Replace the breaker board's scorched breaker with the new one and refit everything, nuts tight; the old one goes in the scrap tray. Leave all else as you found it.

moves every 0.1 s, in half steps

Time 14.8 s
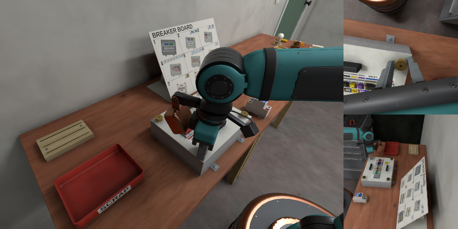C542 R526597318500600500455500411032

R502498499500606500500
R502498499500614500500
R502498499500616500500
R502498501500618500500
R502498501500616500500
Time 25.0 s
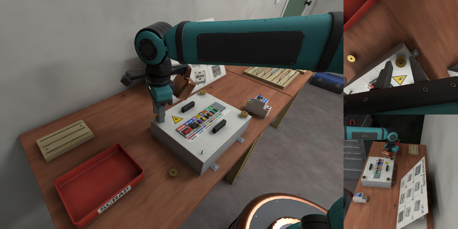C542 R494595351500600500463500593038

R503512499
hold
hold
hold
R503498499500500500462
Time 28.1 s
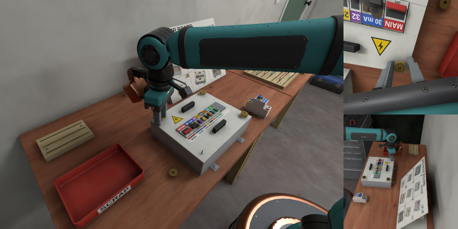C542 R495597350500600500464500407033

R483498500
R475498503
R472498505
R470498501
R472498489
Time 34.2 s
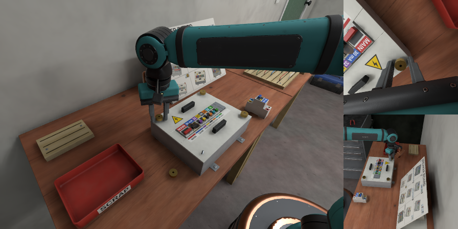C542 R494597351500600500401500483032

R502498499500624500500
R502496498500624500500
R502496500500624500500
R502498499500624500500
R502498499500616500468
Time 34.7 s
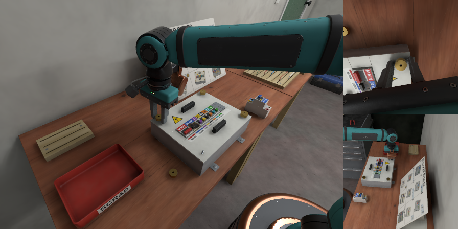C542 R494597351500600500427500569029

R502498499500582500500
hold
R501498498500514500500
R501498498500496500500
R501498498500458500500
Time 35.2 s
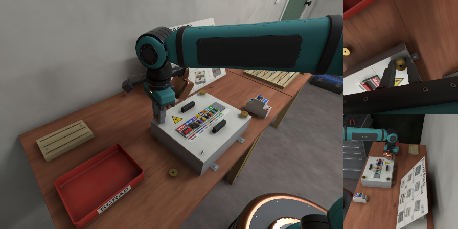C542 R494597351500600500447500585024

R503498499500416500500
R501498498500386500500
R501498499500376500500
R502498499500374500500
R502498499500374500500
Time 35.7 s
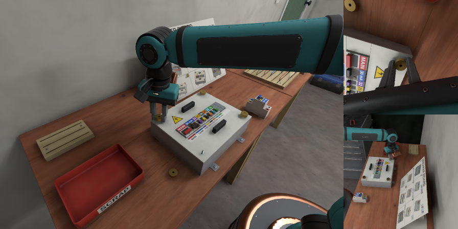C542 R494597351500600500401500516024

R502498499500372500500
R502498498500372500500
R502498498502372500500
R503498499502372501500
R503498499500372500500
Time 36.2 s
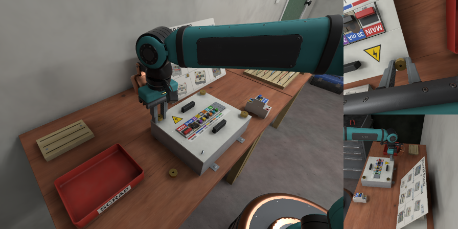C542 R494597351500600500424500436024

R501498498500374500500
R502498499500374500500
R502498499500372500500
R502498499502372499500
R502498498502372500500
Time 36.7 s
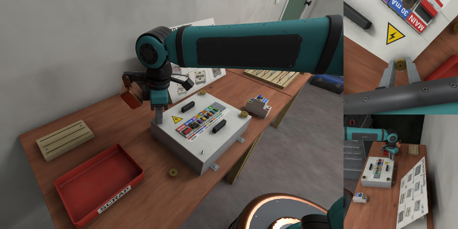C542 R494597351500600500518500402024

R502498498500372500500
R502498499500372500500
R503498499500374500500
R503498500500372500500
R502496499500370500500
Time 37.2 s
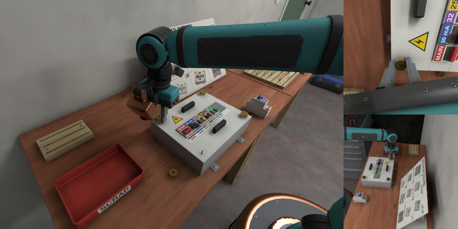C542 R494597351499600500591501459024

R502492499499366498500
R502488499499364498500
R502488500500362500500
R502490500500362500500
R502492501502368501500
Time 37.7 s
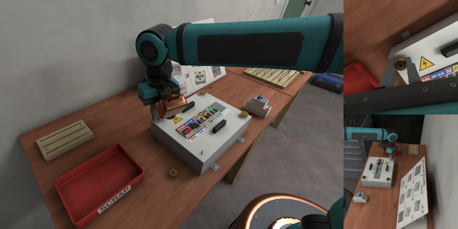C542 R494596351500600500583500556024

R501496498502408501500
R501496498500452500500
hold
hold
hold
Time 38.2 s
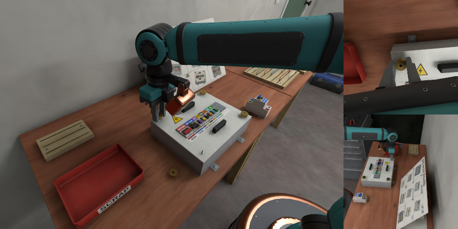C542 R494595351500600500562500579024

R499482498500520500500
R496468495500544500500
R484464487500580500500
R472472480500606500500
R462484474500622500500
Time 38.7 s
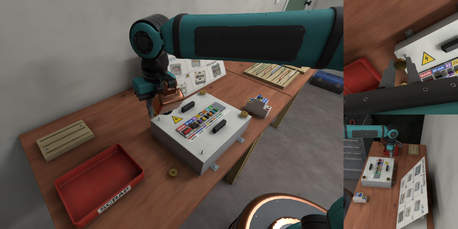C542 R492591349500600500587500549024

R459496470500628500500
R459504472500630500500
R461512471500632502500
R464520474500632502500
R469530477501632502500
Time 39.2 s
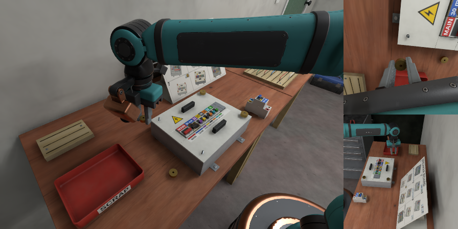C542 R482593343500600500584500446024

R476538483500630500500
R482544486500630500500
R489546491500630500500
R496550495501626503500
R499560497501592503500
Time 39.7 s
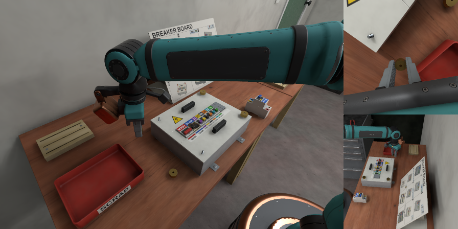C542 R478602341500600500513500401024

R502570500500552502500
R502568500500520500500
R502556500
R502534500
R502516500500500500514
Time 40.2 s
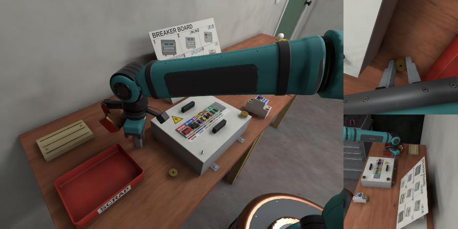C542 R478616341500600500490500401024

R502504500
hold
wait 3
R502476500
R502452500500502500500
R502414500500518500500
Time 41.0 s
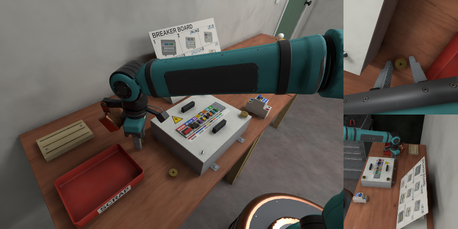C542 R478613341500600500489500401038

R506392503500540500500
R516384512500570500500
R532390526500596500500
R551406540500614500500
R565422555500620500500
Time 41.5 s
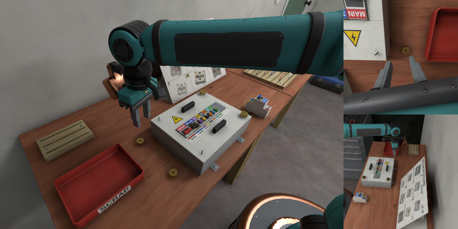C542 R482591345500600500440500420038

R579442566500622500500
R585460573500620500500
R590476575501620498500
R590486577501620498500
R590494578500622498500
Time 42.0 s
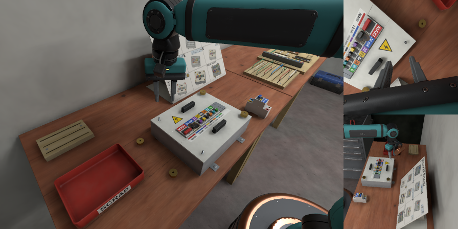C542 R500582360500600500400500498038

R590496580502622500500
R592500578502620500500
R591502580502620499500
R592506578500620500500
R591512578499622498500
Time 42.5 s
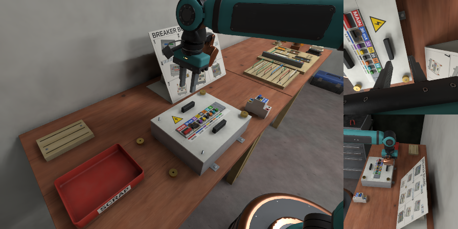C542 R519582377499600500437500578038

R588520576501622498500
R583530570501620498500
R563540552501620498500
R540540533500614500500
R519530515500580498500
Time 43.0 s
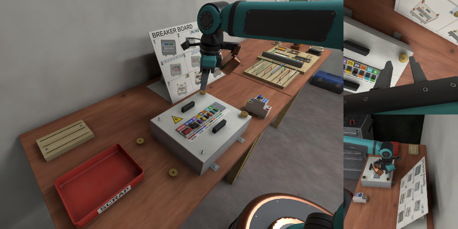C542 R535589391499600500522500597038

R507514504502542500500
hold
hold
hold
R501508497
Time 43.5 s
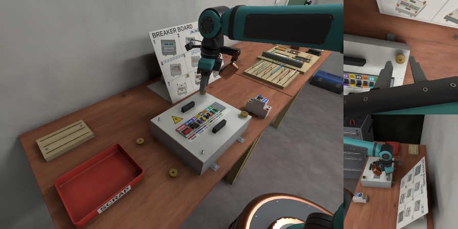C542 R536591392500600501540500592038

R501518497
R501526497
R501526497
R501520497500500500500
R501512497
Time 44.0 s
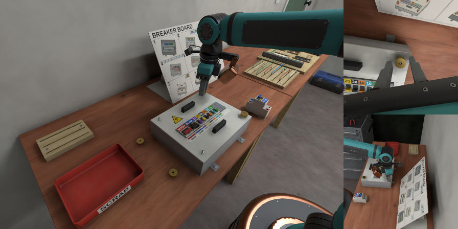C542 R536596391500600501540500592038

hold
hold
hold
R502498499500500500462
hold
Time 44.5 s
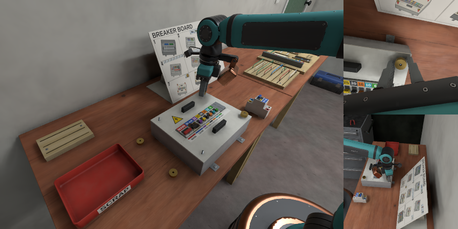C542 R536597391500600500540500592023

hold
hold
R501498497500498500500
R501498497500490500500
R501498497500478500500
R502498499500458500500
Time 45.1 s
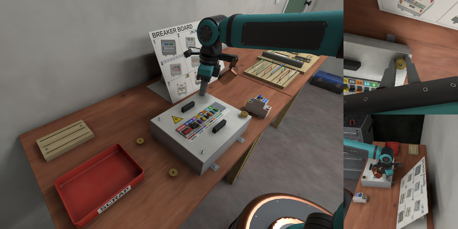C542 R536597391500600500533500594022

R502498499500436500500
R501498497500408500500
R502498498500384500500
R502498498500368500500
R500498498500362500500
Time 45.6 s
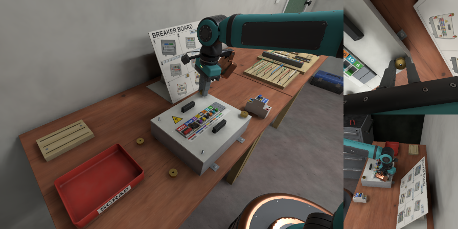C542 R536597391500600500467500595022

R501498498500362500500
R501498498500362500500
R501498499500362500500
R502498499500360500500
R501498497500360500500
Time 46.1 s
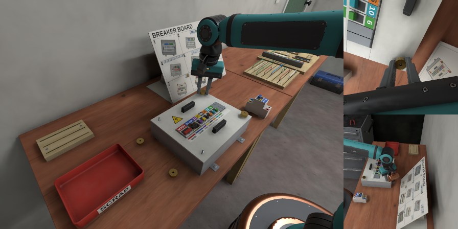C542 R536597391500600500400500509022

R502498498500368500510
R502498498500408500500
R502498498500452500500
hold
hold
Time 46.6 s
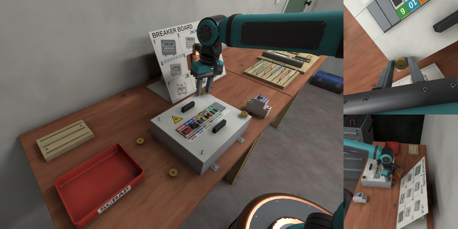C542 R536597392500600500409500459032

R499498506
R501498512
R505498509
R512498499
R513496486
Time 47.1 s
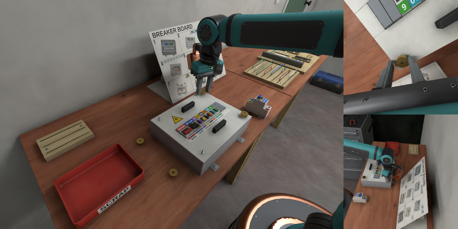C542 R536597393500600500409500459033

R517496477
R519496473
R523496473
R529498485
R534498498
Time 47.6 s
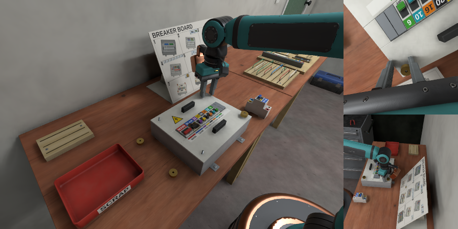C542 R540597388500600500409500459033

R535498509
R532498517
R521498522
R509498528
R497498531
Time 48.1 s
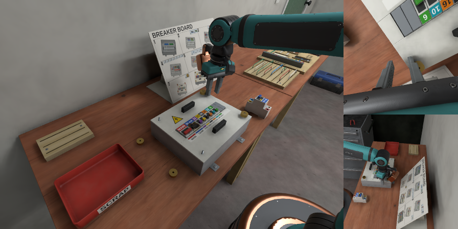C542 R545597392500600499409500459032

R488498532
R485498528
R486498527
R479500521
R475500513
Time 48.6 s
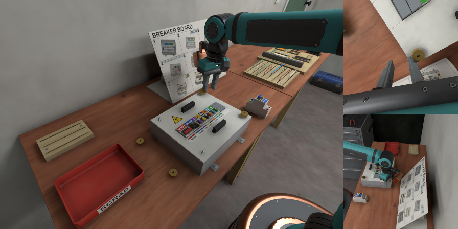C542 R542597399501600499409500459031

R469500501
R468500488
R470498478
R478498475
R491498467
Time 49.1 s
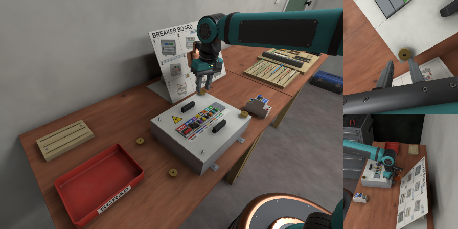C542 R536597397500600500409500459032

R505498465
R514498464
R517498466
R520498470
R521498472
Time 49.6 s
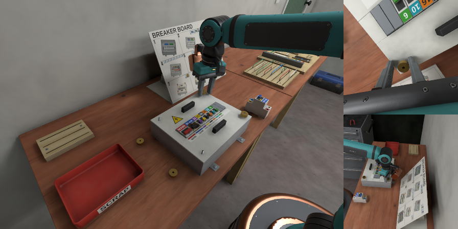C542 R537597390499600500409499459033

R529498484
R535498496
R536498508
R532498517
R522498523
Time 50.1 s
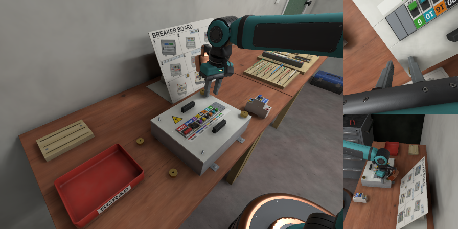C542 R544597389500600499409499459032

R512498527
R500498533
R490498533
R484498530
R486498526
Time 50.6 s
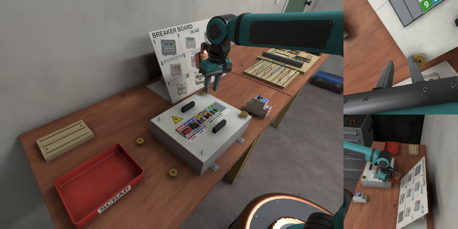C542 R544597396501600499409500459032

R479498521
R476498515
R471498502
R469498490
R471498481
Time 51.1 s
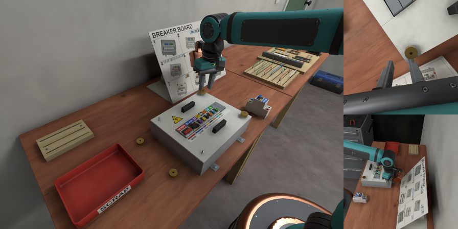C542 R538597398500600500409500459032

R477498474
R488500468
R501498463
R514498464
R516498468
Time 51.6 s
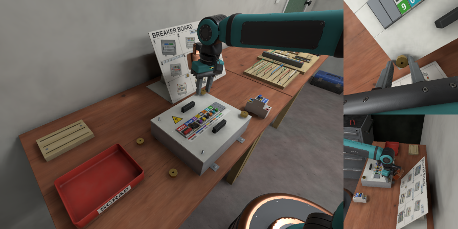C542 R536597393500600500409500459033

R511498476
R501498483
R495498496
R491498505
R492498507
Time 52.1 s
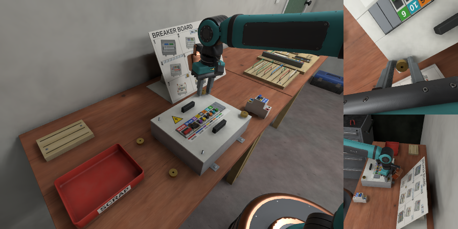C542 R536597391500600500409500459032

hold
hold
hold
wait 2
R501498498500540500500
R501498498500580500500
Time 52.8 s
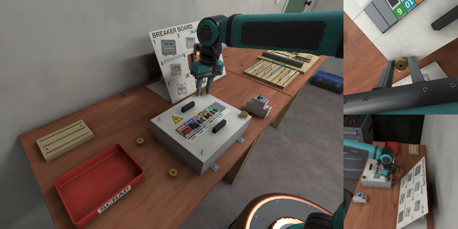C542 R536597391500600500405500470032

R501498498500612500500
R500496498500620500500
R500496498500622500500
R502496498502622500500
R501498497502620499500
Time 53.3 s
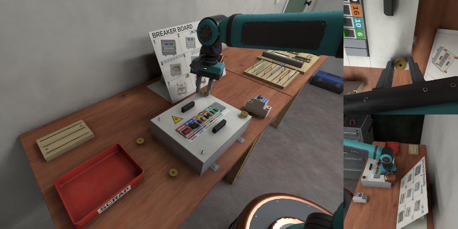C542 R536597392500600500412500548032

R501498497500620500500
R500498497500620500500
R501498498500616500468
R501498498500582500500
hold
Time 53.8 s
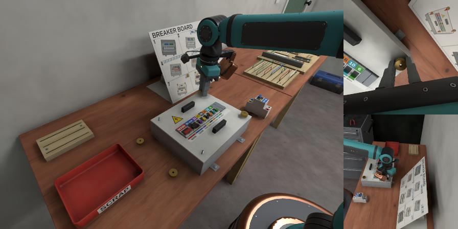C542 R536597391500600500478500597024

hold
R500498498500496500500
R500498498500458500500
R500498498500416500500
R500498498500386500500
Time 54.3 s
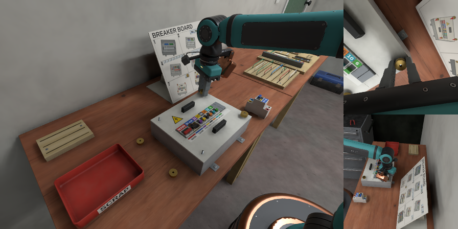C542 R536597391500600500463500593024

R501498498500376500500
R501498498500374500500
R501498499500374500500
R502498499500372500500
R501498497500372500500
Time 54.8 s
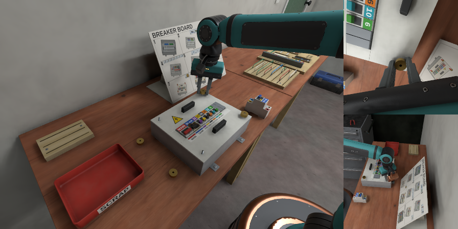C542 R536597391500600500401500515024

R501498498500372500500
R502498498500374500500
R502498498500374500500
R503498499500372500500
R501498498500372500500
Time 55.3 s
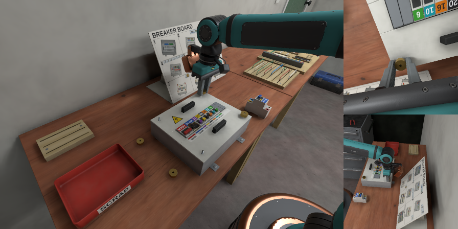C542 R536597391500600500431500428024

R501498498500372500500
R502498499500372500500
R502498499500372500500
R502498499500372500500
R502498498500374500500
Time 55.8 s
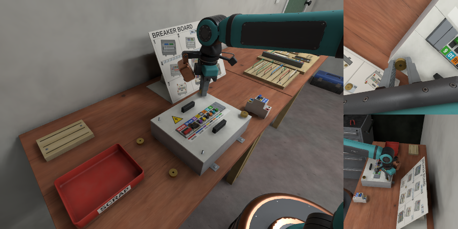C542 R536597391500600500510500400024

R502498498500374500500
R502498499500372500500
R501496498500368500500
R501492498500364500500
R502488499500364500500
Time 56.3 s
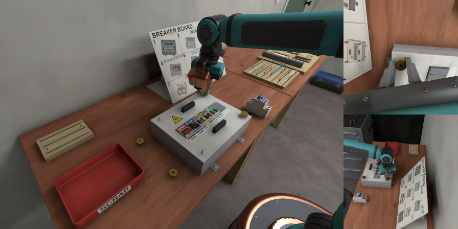C542 R536597391500600500592500462024

R501488497500362500500
R501490498500362500500
R500494498500370500500
R500494498500408500500
R501496498500452500500
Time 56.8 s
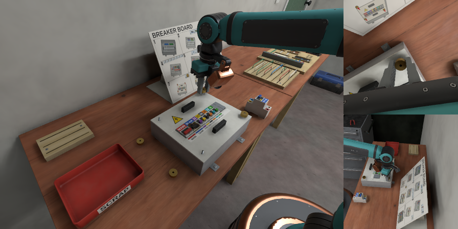C542 R536596391500600500588500548024

hold
hold
hold
R501478498
R503458499502506501500
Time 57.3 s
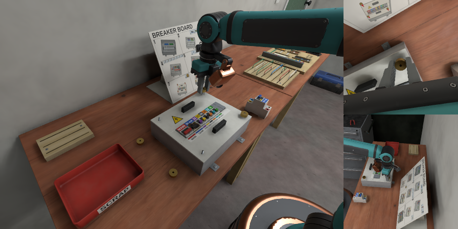C542 R536594391500600500586500551024

R506450506502538501500
R512460512500576500500
R518482522500608500500
R522498529500622500500
R525512531500628500500
